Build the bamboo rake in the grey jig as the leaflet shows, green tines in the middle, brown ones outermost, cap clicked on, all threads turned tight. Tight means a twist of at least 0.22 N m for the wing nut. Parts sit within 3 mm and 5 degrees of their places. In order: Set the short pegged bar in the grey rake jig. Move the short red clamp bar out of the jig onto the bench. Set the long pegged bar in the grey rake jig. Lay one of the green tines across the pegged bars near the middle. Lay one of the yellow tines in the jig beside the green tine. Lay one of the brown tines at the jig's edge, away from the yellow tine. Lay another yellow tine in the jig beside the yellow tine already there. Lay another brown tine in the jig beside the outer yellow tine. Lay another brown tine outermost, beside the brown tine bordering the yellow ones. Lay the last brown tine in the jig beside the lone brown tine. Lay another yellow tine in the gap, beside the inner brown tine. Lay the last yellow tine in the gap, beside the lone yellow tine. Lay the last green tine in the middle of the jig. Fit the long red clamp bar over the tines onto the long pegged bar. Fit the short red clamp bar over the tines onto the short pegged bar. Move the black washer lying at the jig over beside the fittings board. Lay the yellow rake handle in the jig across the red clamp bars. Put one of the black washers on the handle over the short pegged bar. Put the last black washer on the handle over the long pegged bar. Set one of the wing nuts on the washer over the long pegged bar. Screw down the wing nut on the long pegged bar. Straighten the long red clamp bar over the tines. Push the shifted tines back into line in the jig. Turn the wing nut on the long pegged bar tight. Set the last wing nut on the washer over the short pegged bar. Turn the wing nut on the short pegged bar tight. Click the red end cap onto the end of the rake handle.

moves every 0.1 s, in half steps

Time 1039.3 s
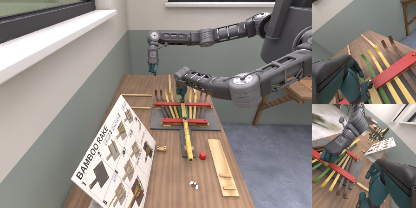C532 R498621525500600500496500400025t516519606i516575608m506543574r490540566e582576567 L539649498500600500499500400008t517469606i518437608m506456574r490460566e578582397

L500498500501426498500e510498467
L503500499501426498500
L503502499500424500500
L501502498500420500500
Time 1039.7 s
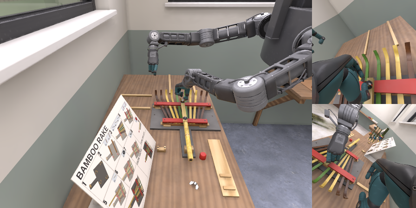C532 R498620525500600500496500400025t516519606i516575608m506543574r490540566e582576567 L540649498501600500549500413008t517469606i518437608m506456574r490460566e580583392

L498500499500412500500
L498500499500406500500
L500498500499400502500
L500500500499398502500e506540568
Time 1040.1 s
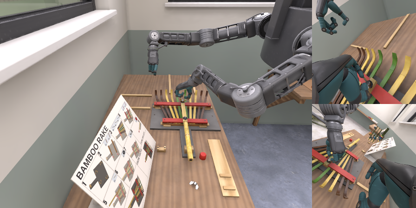C532 R498620525500600500496500400025t516519606i516575608m506543574r490540566e582576567 L540649498501600501592500460008t517469606i518437608m506456574r490460566e583593398

L502502501499396502500
L502508501498396499500
L504514502498400499500e513532598
L504520502498416499500
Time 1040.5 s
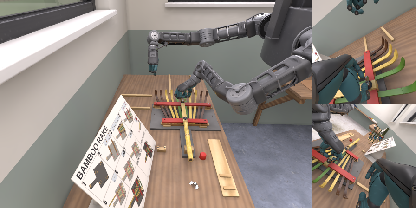C532 R498620525500600500496500400025t516519606i516575608m506543574r490540566e582576567 L540650498500600502595499531008t517469606i518437608m506456574r490460566e586600415

L502522501497436501500
L501518498498464499500
L501512498498488499500t500499500
L499508497498514499500t500497499i500502499m500500499r500500499
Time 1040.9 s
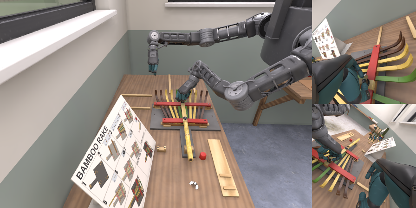C532 R498621525500600500496500400025t516519606i516575608m506543574r490540566e582576567 L540654498500600501582499558007t518469606i518437608m506456574r490460566e588603424

L498506499500536500500t500499500i500502500m500500501r501500500
L498502499500562500500t500498499i500503499m500500499r500500499e486484439
L498500499500580500500t501495498i501505498m500500497r500500497
L497500496500590500500t501493497i501506497
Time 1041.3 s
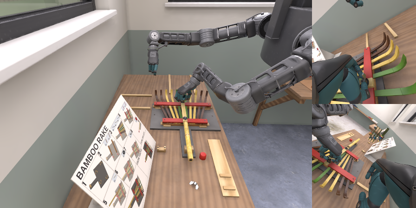C532 R498621525500600500496500400025t516519606i516575608m506543574r490540566e582576567 L540654498500600500597500523004t518467606i518439607m506457573r490460565e586601414

L498500499500594500500t500497499i501502499m500500497r500500497e489466416
L497500501500594500500t499498499m500500497r500500497
L497500501503594499500i500502499m500500497
L497500501503594499500t498499500i500501500m500500497r500500497e488454444
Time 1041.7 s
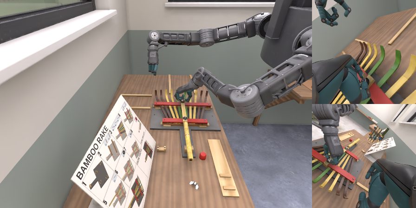C532 R498620525500600500496500400025t516519606i516575608m506543574r490540566e582576567 L539654498500600500591500459004t519466605i518439607m506456568r490460561e584594399

L499500502501594498500t498500500m500500497r500499498
L499500502501586498500m500499498
L499502502503578499500i500501499m500499500r500499500
L500502500503572499500t498501500m500500502r500500501
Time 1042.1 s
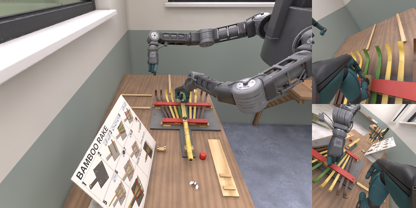C532 R498620525500600500496500400025t516519606i516575608m506543574r490540566e582576567 L539654498500600500551500414005t519467606i518438607m506456566r490459559e580584394

L500500500500568500500r500500502e478462516
L499500502500568500500t499498500i501503500
L499500502500570500500t499496499i501505499m500500499r500500499
L499500502500574500500t498495498i501505498m500500497r500499498
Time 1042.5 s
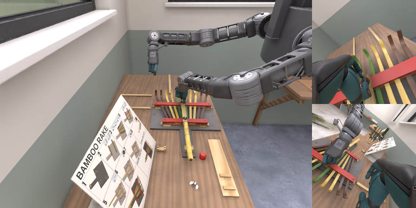C532 R498620525500600500496500400025t516519606i516575608m506543574r490540566e582576567 L539654498500600500505500400005t520466606i518438608m506456567r490459560e577580398

L501502503502578501500r500499497
L501502503503586499500t498497499m500499498
L502500501500592500500i501504498e489504588
L502500501500594500500t497498499
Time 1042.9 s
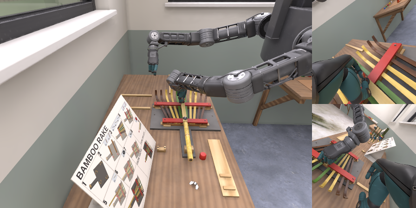C532 R498620525500600500496500400025t516519606i516575608m506543574r490540566e582576567 L539654499500600501449501414005t521466606i518437608m506455564r490458557e576583411

L502502501500594500500
L502502501500594500500i501504498m500500501r500500501
L502502501499592502500
L503500499499576502500m500501501
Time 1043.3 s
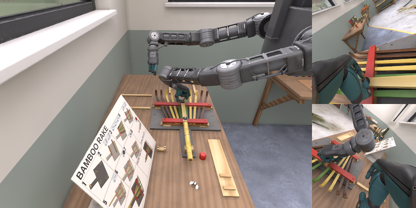C532 R498620525500600500496500400025t516519606i516575608m506543574r490540566e582576567 L540654499501600501408501462005t522466606i518437608m506455565r490458558e577581435

L503500499499554502500
L501500498497530501500
hold
hold
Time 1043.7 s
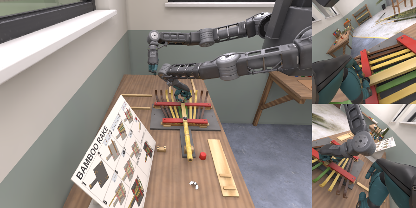C532 R498620525500600500496500400025t516519606i516575608m506543574r490540566e582576567 L540654499500600500401501486005t523466606i518437608m506456566r490458558e580579448

hold
hold
L500500496500484500500t496498499
L500500496500466500500t496499500i501503499m500500502r500501502
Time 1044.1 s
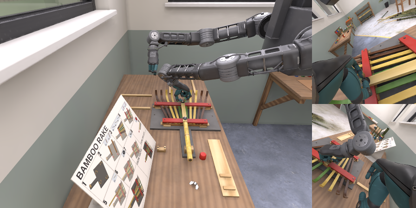C532 R498620525500600500496500400025t516519606i516575608m506543574r490540566e582576567 L540654499500600500402500478004t522466606i518437608m506456566r490458558e579580445

L500500496500458500500t495501500i500502499m500500506r500501505
L501498498500456500500t496503501i500500499m500501507r500501506
L500494500500452500500m500500506r500501505
L498490499500444500500t497503500m500500502r500501503
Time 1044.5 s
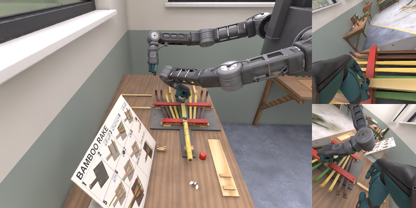C532 R498620525500600500496500400025t516519606i516575608m506543574r490540566e582576567 L540654499500600500415500447007t518468607i518437607m506457573r490459565e576583430

L498484499500424500500i500500501m500499502e498510394
L499480497500404500500t500501500m500500501e504506374
L500480496500398500500t501500500e513502378
L499484497502400501500e516496398
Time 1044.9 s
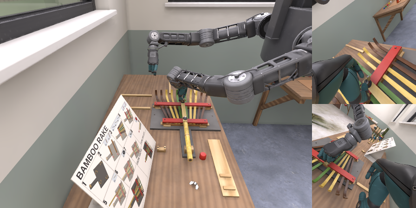C532 R498620524500600500496500400025t516519606i516575608m506543574r490540566e582576567 L539650498500600499464499407008t518469606i518437608m506457574r490460566e577584407

L500490500503408499500e514488420
L502496501503418499500e508482441
L502498501503426499500e509494460
L500498500500428500500
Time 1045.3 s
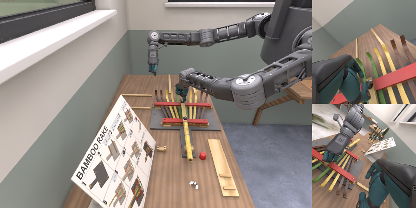C532 R498620525500600500496500400025t516519606i516575608m506543574r490540566e582576567 L539649498500600501521501402008t518469606i518437608m506457574r490460566e579582394

L501500498500428500500
L501500498500428500500
L501502498500422500500
L500500500500412500500
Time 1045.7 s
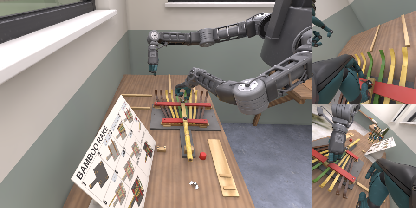C532 R498620525500600500496500400025t516519606i516575608m506543574r490540566e582576567 L540649498500600500567500426008t518469606i518437608m506457574r490460566e581585392

L500498500500402500500
L500498500500394500500
L500500500499390502500e507544575
L500502500497388501500
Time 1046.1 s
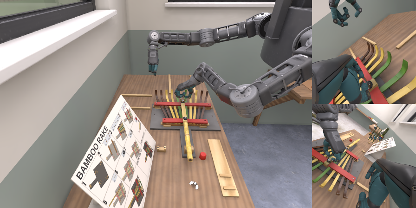C532 R498621525500600500496500400025t516519606i516575608m506543574r490540566e582576567 L540649498500600501600500491008t518469606i518437608m506457574r490460566e584596402

L502502501497388501500
L504510502498388499500e513532610
L504516502498398499500
L502522501498418499500
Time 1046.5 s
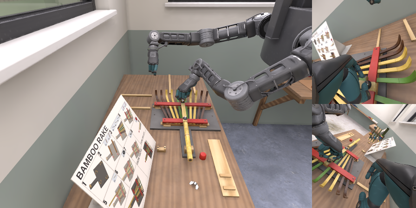C532 R498621525500600500496500400025t516519606i516575608m506543574r490540566e582576567 L540651498500600502579499561008t518469606i518437608m506457574r490460566e587602422

L503522499498444499500e508500560
L503518499498472499500e496488529
L498508499498498499500t500499500i500502499e489488503
L498506499498524499500t500496499i501504498m500500499r500500499e490494479
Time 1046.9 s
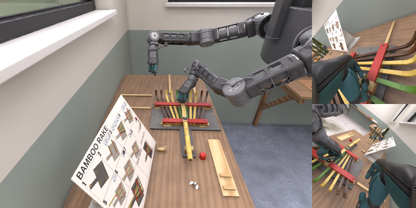C532 R498621525500600500496500400025t516519606i516575608m506543574r490540566e582576567 L540654498500600501569499572007t518469606i518438608m506457574r490460566e588602430

L500504500500548500500t500499500i500501499m500499500r500500501
L499502497500570500500t500497499i500503499m500500499r500500499
L499502497500586500500t500495498i500505498m500500497r500500497e484480413
L498500499502594501500t500498499i500503499
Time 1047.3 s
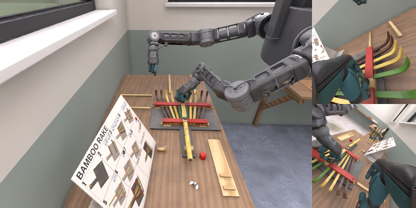C532 R498621525500600500496500400025t516519606i516575608m506543574r490540566e582576567 L540654497500600500596500529005t521467606i518438608m506457572r490460564e585599417

L497500501503596499500t499497499i501504499m500500497r500500497
L498502504501596498500m500500497r500500497e490464419
L498500504500590500500t495497499i501504499m500500497
L500500504502572501500t494498499i500503499m500500497r500499498
